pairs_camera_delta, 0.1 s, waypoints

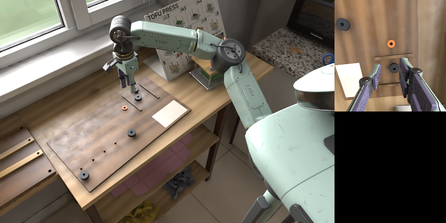R -147 -100 1060, 0 65 76, -63 -59 51, 34. Base. Camera 864, 1 -65 -76

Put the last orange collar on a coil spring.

position x=-15 y=+20 z=+9 rotation rx=+0.0 ry=+1.1 rz=+1.9 | base forward=+0 left=-1 turn_left=+0.0
